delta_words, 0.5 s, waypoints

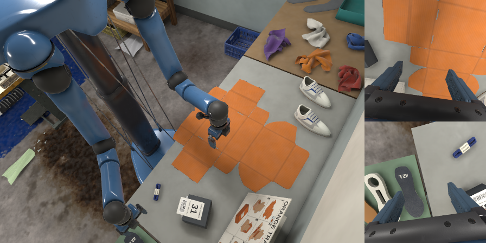R -361 1044 144, 0 100 0, 63 0 78, 94. L 18 986 485, 0 100 0, 63 0 78, 94. Base. Camera 2030, -13 85 50, 99 15 0

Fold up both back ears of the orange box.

R right 1 tipaway 0 L right 1 away 1 B504631501
